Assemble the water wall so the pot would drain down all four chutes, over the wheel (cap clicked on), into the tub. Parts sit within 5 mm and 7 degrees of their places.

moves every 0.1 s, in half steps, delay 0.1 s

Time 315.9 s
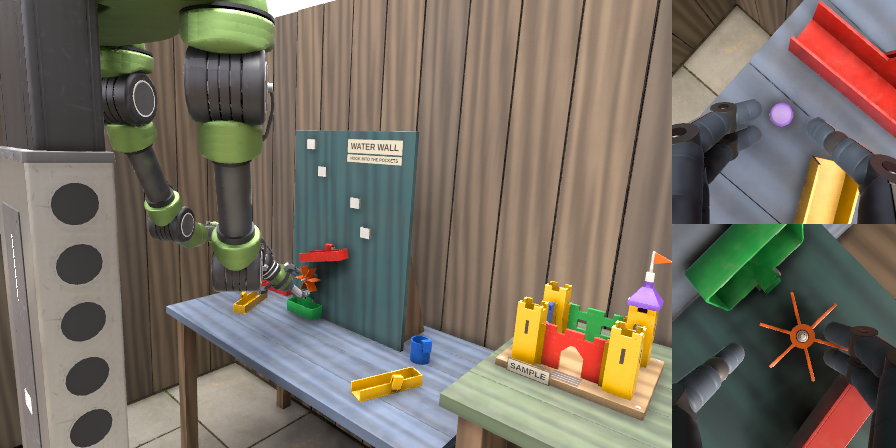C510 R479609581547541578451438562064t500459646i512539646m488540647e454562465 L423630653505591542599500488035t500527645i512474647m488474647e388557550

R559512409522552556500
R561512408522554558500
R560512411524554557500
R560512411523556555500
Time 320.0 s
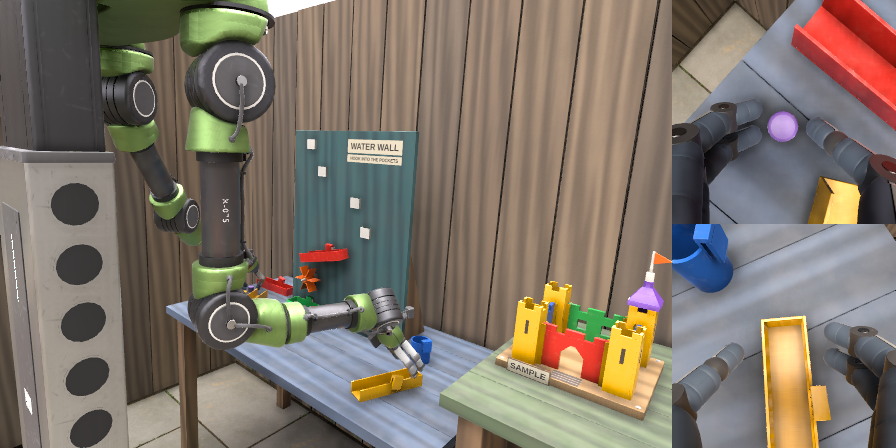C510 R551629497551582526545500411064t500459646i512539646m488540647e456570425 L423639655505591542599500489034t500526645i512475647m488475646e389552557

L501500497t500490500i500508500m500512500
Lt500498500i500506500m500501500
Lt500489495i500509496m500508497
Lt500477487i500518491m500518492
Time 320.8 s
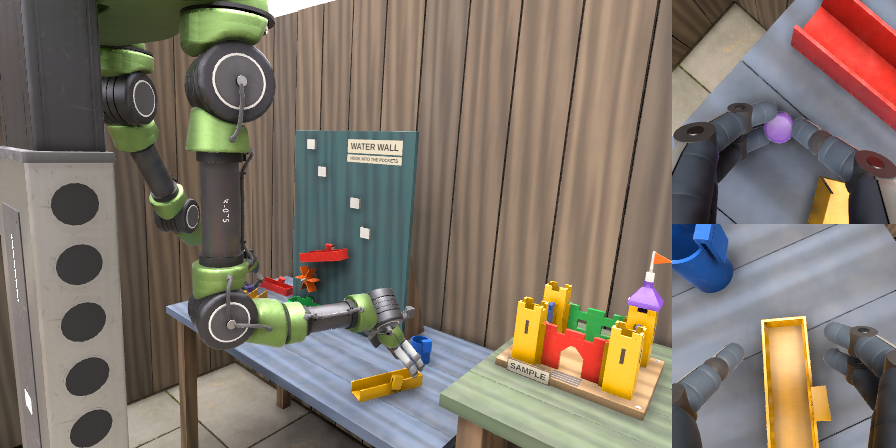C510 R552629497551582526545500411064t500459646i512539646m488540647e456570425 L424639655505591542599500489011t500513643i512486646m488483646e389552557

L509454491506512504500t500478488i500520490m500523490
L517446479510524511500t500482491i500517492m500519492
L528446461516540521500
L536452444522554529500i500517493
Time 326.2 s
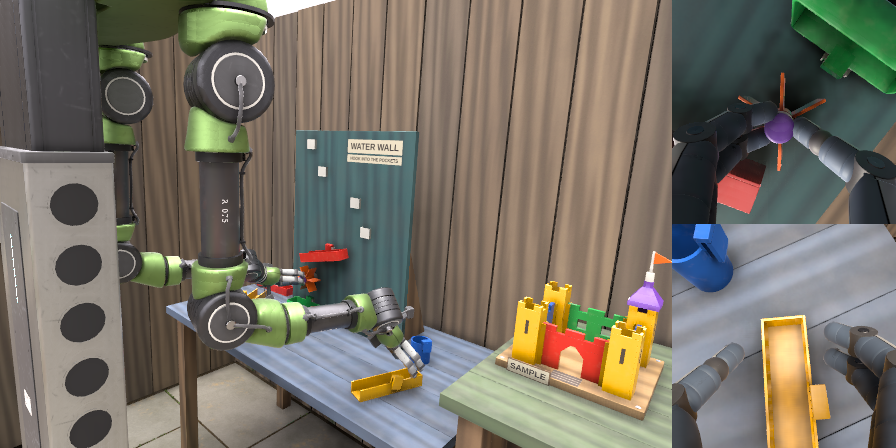C510 R551628496551582526545500411064t500459646i512539646m488540647e456570425 L476610590580527553441550564012t500514644i512486646m488483646e373570498

L520500524t500473484i500523489m500523490
L518500520t500472484i500524489m500525490
L512498512
L504498505i500525488
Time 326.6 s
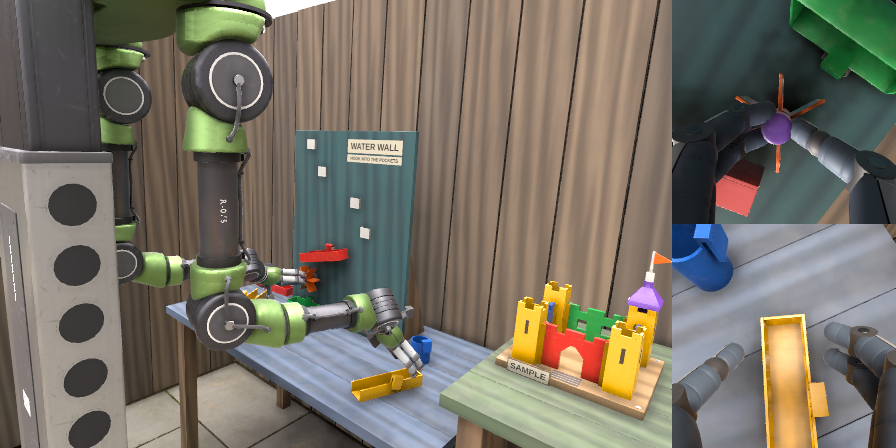C510 R551628496551582526545500411064t500459646i512539646m488540647e456570425 L476610590580527553441550564011t500512642i512485646m488482646e374570499

L499498498
L495498494
L495498494
hold
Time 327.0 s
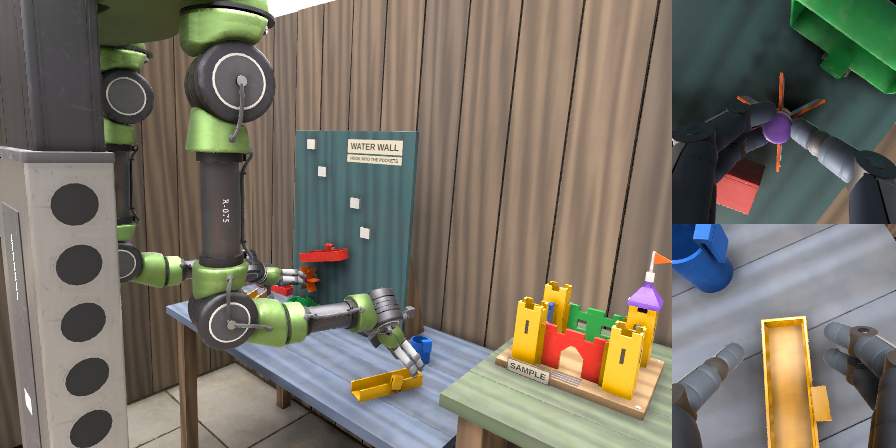C510 R552629497551582526545500411064t500459646i512539646m488540647e456570425 L476610590580527553441550564011t500512643i512486646m488482646e373570498

L496498495t500478489i500521491m500522491
Lt500480490i500518492m500520492
Lt500477488i500521491m500522491
Lt500481491i500517493m500518494
Lt500493497i500506498m500506498
L497498497t500501500i500499500m500499500
Lt500502500i500498500m500498500
Lt500503500i500497500m500497500
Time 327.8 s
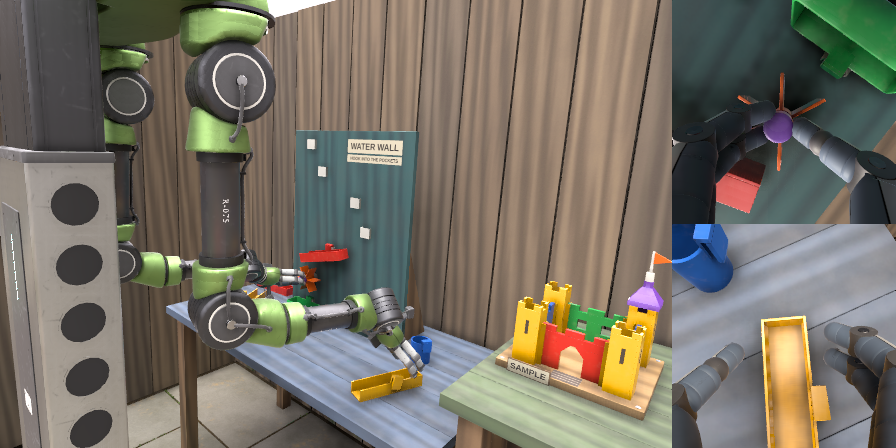C510 R551629497551582526545500411064t500459646i512539646m488540647e456570425 L476610589580527553441550564015t500515644i512484647m488480647e373570498

L497500497t500503500i500496500m500497500
Lt500508501i500491499m500494500
Lt500508502m500496500
L496498495t500507502i500495500m500498500
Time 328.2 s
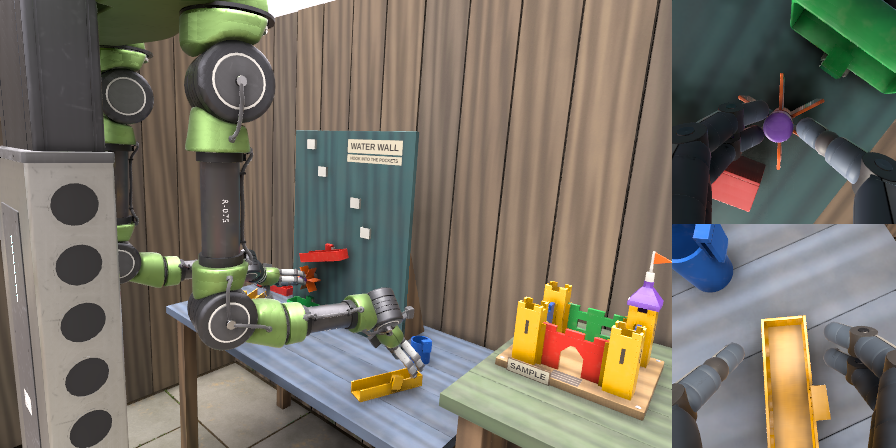C510 R551629497551582526545500411064t500459646i512539646m488540647e456570425 L475610589580527553441550564026t500521644i512478647m488476647e373570498

L486498484t500504501
L471500476501498502500
L449506480498496510500
L433510498496496520500
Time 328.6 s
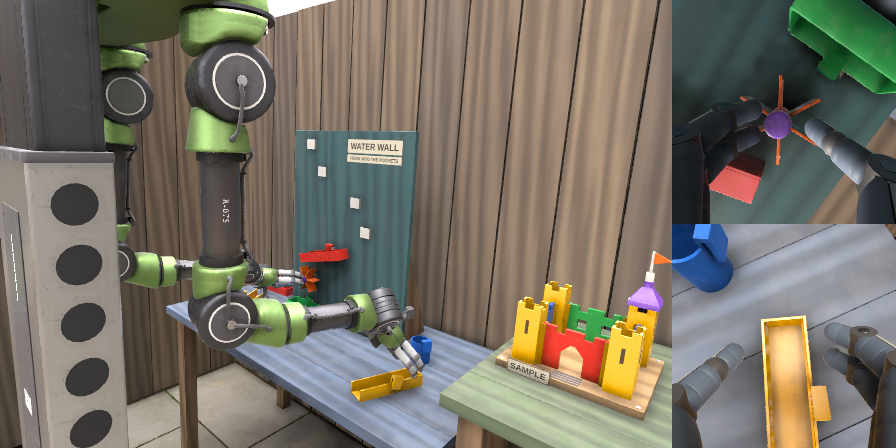C510 R551629497551582526545500411064t500459646i512539646m488540647e456570425 L472610587580528554440549563034t500526646i512474647m488475647e371570496

L427518538491494533500
L430524578488494541500
L439528612487498548500
L445532629489502552500
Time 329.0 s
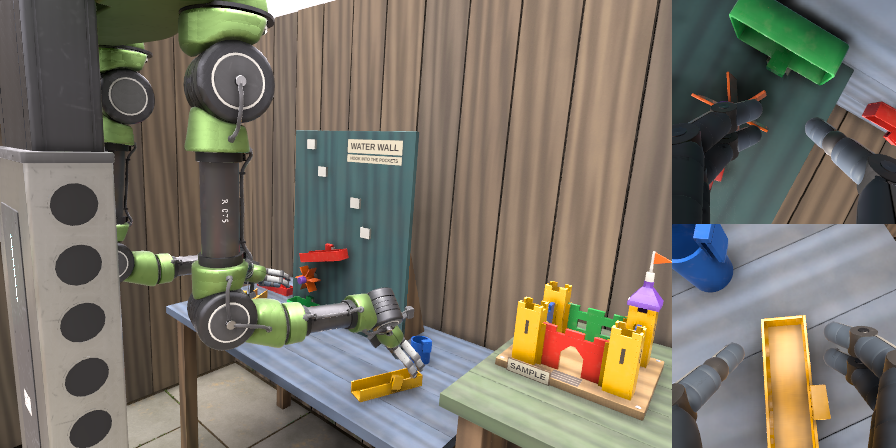C510 R551629497551582526545500411064t500459646i512539646m488540647e456570425 L460614595571546554430540559034t500526646i512474647m488475647e370569494

L455534636495504551500
L465534639500504548500
L479532640502504543500
L494528639502506539500
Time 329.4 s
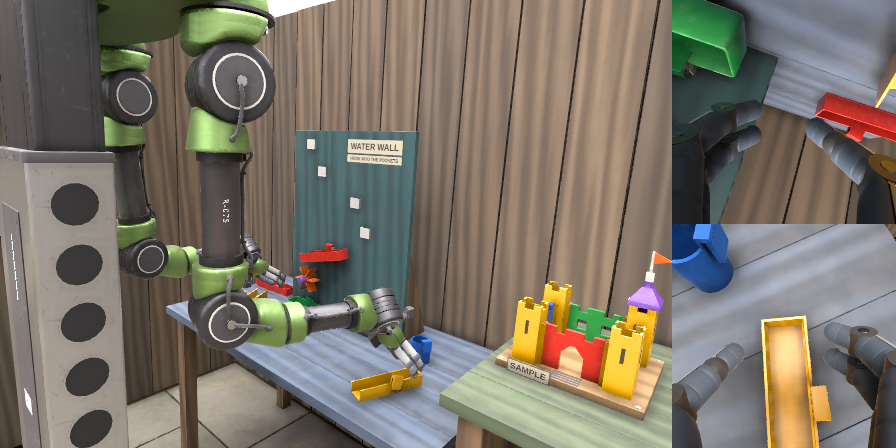C510 R551629497551582526545500411064t500459646i512539646m488540647e456570425 L453621619555566551422519560034t500526646i512475647m488475647e383570508

L518518626502506532500
L537510609501506526500
L544510581502506519500
L539516557501504513500
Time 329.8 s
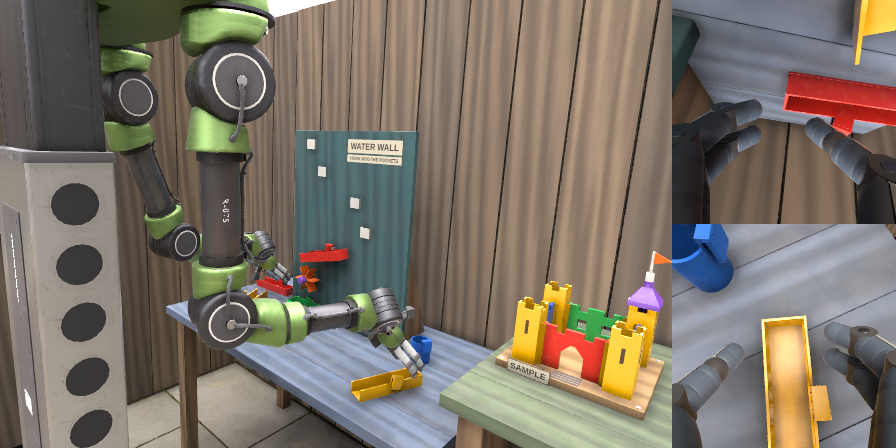C510 R551629497551582526545500411064t500459646i512539646m488540647e456570425 L456625641544575549423504563034t500526646i512475647m488475647e397565529

L529520533
L517520518499502503500
L510514507
hold
